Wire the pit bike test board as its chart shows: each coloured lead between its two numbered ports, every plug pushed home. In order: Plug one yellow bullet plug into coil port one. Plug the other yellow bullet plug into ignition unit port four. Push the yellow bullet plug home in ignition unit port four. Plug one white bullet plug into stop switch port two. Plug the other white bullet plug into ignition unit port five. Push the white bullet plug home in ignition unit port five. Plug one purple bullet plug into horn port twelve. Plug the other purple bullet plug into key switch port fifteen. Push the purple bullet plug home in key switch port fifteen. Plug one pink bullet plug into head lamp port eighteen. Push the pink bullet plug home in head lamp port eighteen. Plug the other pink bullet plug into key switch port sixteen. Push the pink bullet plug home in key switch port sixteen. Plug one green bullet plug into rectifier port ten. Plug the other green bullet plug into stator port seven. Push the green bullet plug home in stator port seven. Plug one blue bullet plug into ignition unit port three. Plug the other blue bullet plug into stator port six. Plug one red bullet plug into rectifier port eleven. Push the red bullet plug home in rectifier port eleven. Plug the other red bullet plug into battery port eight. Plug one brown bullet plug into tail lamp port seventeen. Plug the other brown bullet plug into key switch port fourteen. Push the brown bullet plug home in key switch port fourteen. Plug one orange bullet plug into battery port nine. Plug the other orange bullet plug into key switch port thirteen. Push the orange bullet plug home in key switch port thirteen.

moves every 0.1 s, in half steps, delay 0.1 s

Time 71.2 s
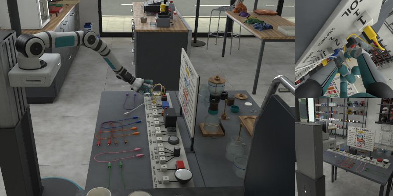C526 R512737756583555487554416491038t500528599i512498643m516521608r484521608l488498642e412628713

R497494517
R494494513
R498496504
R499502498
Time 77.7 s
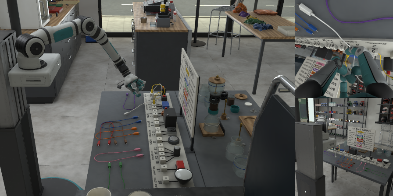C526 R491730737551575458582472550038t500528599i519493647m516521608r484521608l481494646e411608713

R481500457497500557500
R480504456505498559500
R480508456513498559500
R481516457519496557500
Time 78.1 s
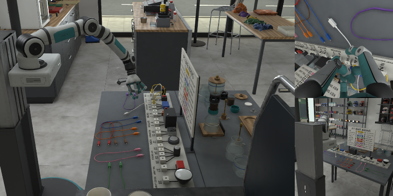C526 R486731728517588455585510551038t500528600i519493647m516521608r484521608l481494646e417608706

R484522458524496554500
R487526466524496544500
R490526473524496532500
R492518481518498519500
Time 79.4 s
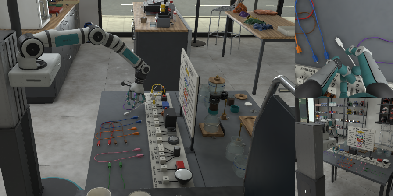C526 R479740718472593476570537561038t500528599i519493647m516521608r484521608l481494646e428617693

R471534471488500515500
R476538478491502511500
R484534487494502506500
R490524492
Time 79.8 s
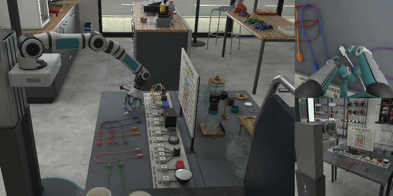C526 R474747712463588469567548557038t500528600i519493647m516521608r484521608l481494646e428627693

R494514494
R498504497500500500500
hold
hold
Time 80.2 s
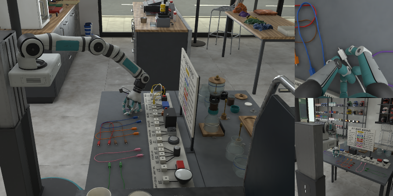C526 R473751711462587468566550556038t500528599i519493647m516521608r484521608l481494646e428632692

Ri494502500l506502500
Ri488504493l512504493
Ri488504493l512504493
Ri488504493l512504493
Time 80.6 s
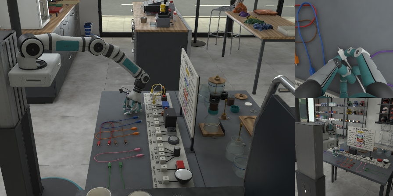C526 R473751711462587468566550556038t500528599i513496644m516521608r484521608l487496644e428632692

Ri488503492l512503492
Rl512501492
Ri488501492
Ri488500493l511500493
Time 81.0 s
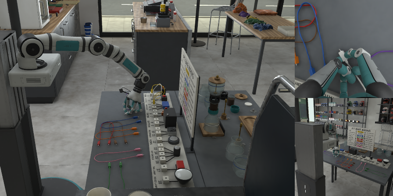C526 R473751711462587468566550556038t500528600i512498643m516521608r484521608l488499642e428632692

hold
hold
R496496498
R496482498
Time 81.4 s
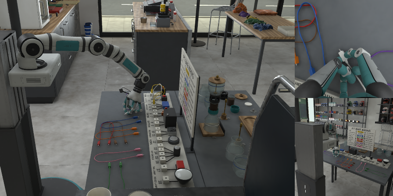C526 R473751711462587468566550556038t500528599i512498643m516521608r484521608l488498642e428632692

R499466498
R499456498503500493500
R499452498507500488500
R500448500509498482500
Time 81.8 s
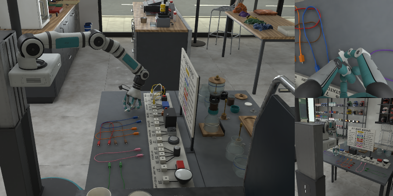C526 R473743712466589470568545557038t500528600i512498643m516521608r484521608l488498642e428618693

R502446499512500478500
R506442501514500474500
R511442502517500472500
R513440506521500467500
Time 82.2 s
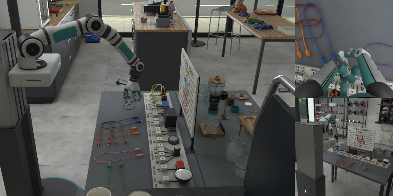C526 R475731713484597480575525562038t500528599i512498643m516521608r484521608l488498642e425596691

R516440506525502462500
R519442507527502461500
R524446508528502460500
R532456512528502460500
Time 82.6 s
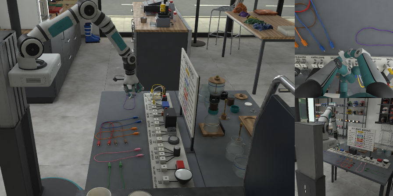C526 R480721715509600497578494562038t500528600i512498643m516521608r484521608l488498642e419580686

R537470516530504461500
R542494516531504463500
R546514515531504463500
R550524510529504464500
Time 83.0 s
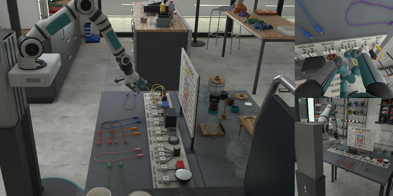C526 R491717720541589520572455553038t500528599i512498643m516521608r484521608l488498642e418574682

R553526508532504465500
R557528503532506465500
R559528499532506465500
R557526499527504468500
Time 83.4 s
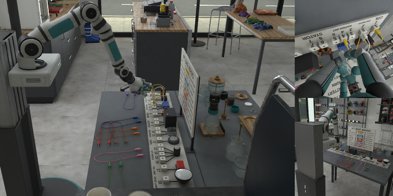C526 R503722722560572535560431539038t500528600i512498643m516521608r484521608l488498642e423583682

R549524499521504474500
R538516499514504481500
R525510498
R511504498502500496500
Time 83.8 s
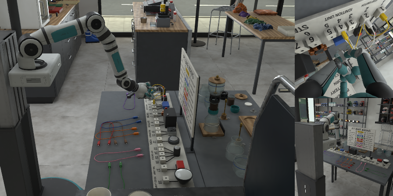C526 R514726722571556542549417528038t500528599i512498643m516521608r484521608l488498642e430597680

hold
hold
hold
R503522498
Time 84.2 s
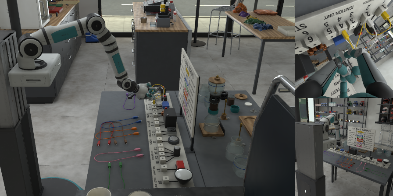C526 R514726722572555543548417527038t500528599i512498643m516521608r484521608l488498642e430598680

R509542496501500502500
R507544496
R501532497
R497524499
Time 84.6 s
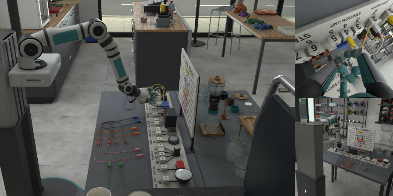C526 R515734722571556543549417527038t500528600i512498643m516521608r484521608l488498642e432605680

R497518499
R499514498
R498512497
R498512497
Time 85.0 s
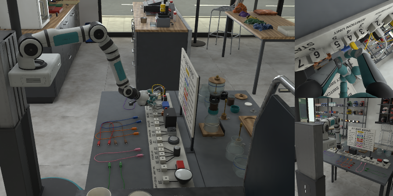C526 R515738722571555543548417527038t500528599i512499643m516521608r484521608l488499642e433610680

R499512498
R499510498
hold
hold
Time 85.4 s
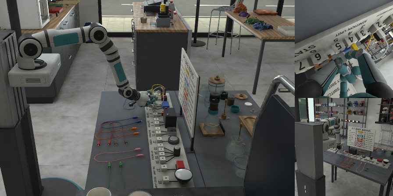C526 R516740722572555543548417527038t500528600i512501642m516521608r484521608l488501641e433611681

R497508499500514500500
R497512502500526500500
R493512504498532501500
R494512502498534501500
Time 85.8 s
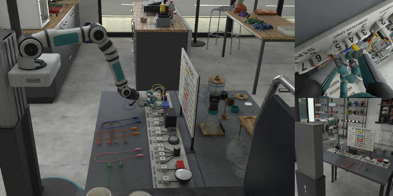C526 R515740722578555531551416519038t500528599i512502641m516521608r484521608l488503641e431612686

R496512501501534502500
R496510501501536502500
R497508502498534501500
R494504502498530501500
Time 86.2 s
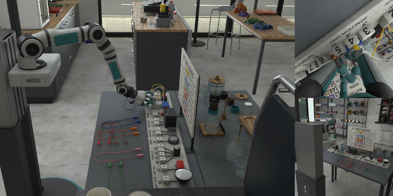C526 R516742723582555514554416506038t500528600i512501642m516521608r484521608l488502641e428614692

R492506498498512501500
R495506496500492500500
R497504492501476502500
R499506491501466502500
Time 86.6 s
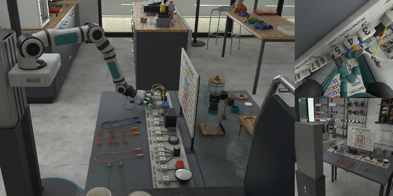C526 R515742723583555511554416505038t500528599i512501642m516521608r484521608l488502641e427615695

R499506491498462501500
R499508491498462501500
R500508493501462502500
R499510491501466502500
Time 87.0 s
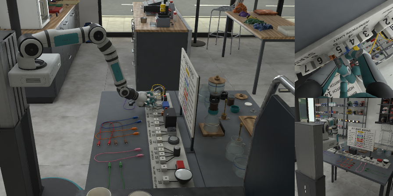C526 R516742722577555533551416520038t500528600i512502642m516521608r484521608l489502640e431614687

R498512494
R496512498499502503500
R496506501499516503500
R496500501499522503500
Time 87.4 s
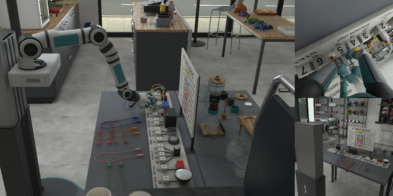C526 R516742722574555539550416524038t500528599i512503642m516521608r484521608l489504640e433614682

R496496501500524500500
R496494501500524500500
R494496499498516501500
hold
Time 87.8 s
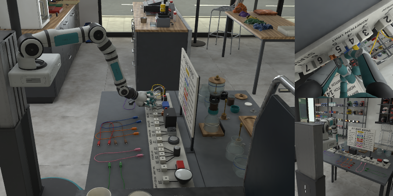C526 R515741723579555526553417515038t500528599i512500642m516521608r484521608l488501641e430613688

hold
R498500497i506498500l494498500
Ri505497500l495497500
Ri505496500l495496500
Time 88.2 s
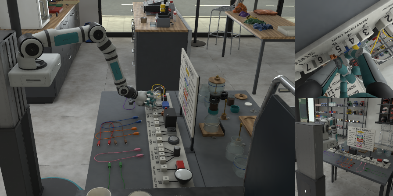C526 R515742722579556525554417515038t500528599i515498642m516521608r484521608l485499641e430613689

Ri506496500l494496501
Ri504497503l496497503
Ri499499502l501499502
Ri496500501l504500501
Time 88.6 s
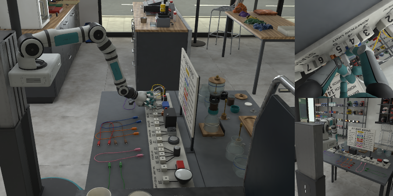C526 R515742722579556525554417515038t500528599i520494644m516521608r484521608l480495643e430613689

Ri497500501l504500501
Ri499500502l501499502
Ri501500502
Ri501500502l499499502
Ri501499502l499499502
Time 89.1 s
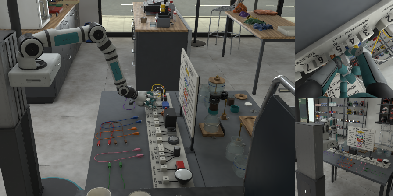C526 R515742722579556525553417515038t500528599i517495646m516521608r484521608l484495645e430613689

R499494498i502498502l498499502
R500474500502500499500l497498503
R502454499l498499501
R502464499i500500499l500500499
R499486498i499501499l501501499
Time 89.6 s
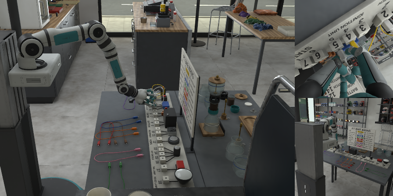C526 R516735722580555525553416514038t500528599i519493648m516521608r484521608l481494648e429607688

hold
Rl501500500
Ri494502500l506502500
Ri488504493l512504493
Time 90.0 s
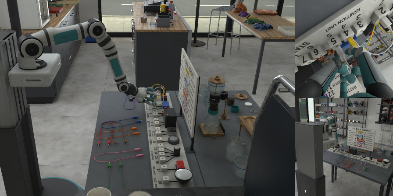C526 R516735723580555525553417515038t500528600i518494647m516521608r484521608l482494647e429607688

Ri488504493l512504493
Ri488504493l512504493
Ri488502492l512502492
Ri487501492l513500492
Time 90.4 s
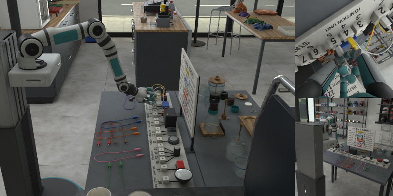C526 R516735722580555525553417515038t500528599i510499643m516521608r484521608l490499644e429607688

hold
Ri488500492
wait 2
R496504498
R496512498500502500500
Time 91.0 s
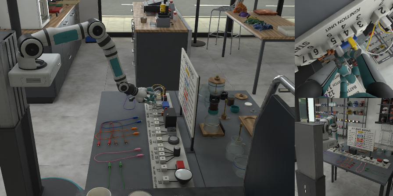C526 R516735722580555525553417515038t500528599i510499643m516521608r484521608l490499643e429607688

R494516499500512500500
R493518500500522500500
R493520500499520503500
R493522497
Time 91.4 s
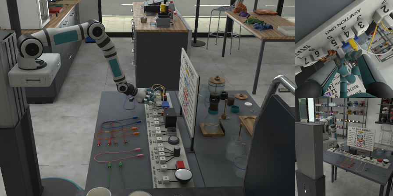C526 R515737723582554519553416510038t500528599i511503642m516521608r484521608l490503642e428609691

R497520492499486503500
R497518488499466503500l512492495
R496518486499464503500l512492495
R496516491499472503500l513493494
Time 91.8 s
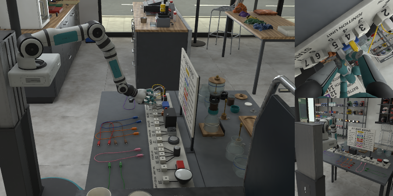C526 R515738723580555525553416514038t500528600i511505641m516521608r484521608l490506641e429611689

R493516497499494503500
R491516501499518503500
R491516501499520503500
R492514498499510503500
